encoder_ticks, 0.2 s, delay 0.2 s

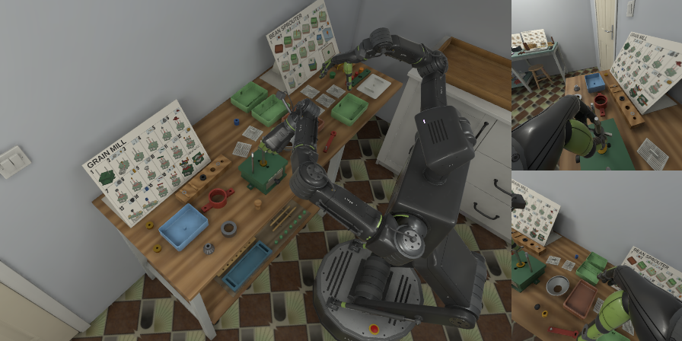R joints 125 73 -86 111 -87 87 -126, 435 -313 316, 4 25 -97, 98 -18 0, 96, tips 15 -12 123, 21 106 124, 4 106 125, -13 107 122, -28 104 102. L joints 107 -1 -99 72 68 -106 156, 584 -3 197, 48 -11 -87, -20 -98 1, 9, tips 16 -29 124, 15 -61 126, 7 -45 65, -10 -42 58, -21 -41 53. Torso joints 339. Base. Camera 189 808 1287, 27 -52 -81, -89 -45 -1
3474,2879,1064,3308,1058,3041,620,96,15,-12,123,21,106,124,4,106,125,-13,107,122,-28,104,102,3269,2031,917,2866,2820,845,3820,9,16,-29,124,15,-61,126,7,-45,65,-10,-42,58,-21,-41,53,339,0,0,2048

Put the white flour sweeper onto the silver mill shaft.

3474,2879,1064,3307,1058,3041,620,96,15,-12,123,21,106,124,4,106,125,-13,107,122,-28,104,102,3214,2030,869,2889,2796,887,3878,0,16,-35,123,16,-56,124,7,-45,65,-10,-42,58,-21,-41,53,339,0,0,2048
